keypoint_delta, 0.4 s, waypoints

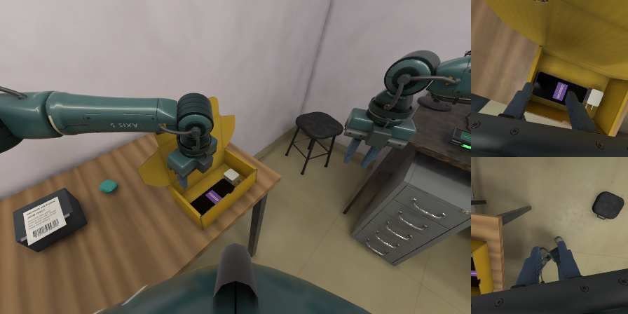R 298 329 331, 0 100 1, 91 0 -42, 28. L -113 382 325, -20 97 16, 59 -1 81, 54. Base. Head 0 44. Camera 531, 0 70 72, 100 0 0

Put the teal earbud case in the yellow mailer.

R500500500500500500500500500 L403486428479499506494498480 B500500500
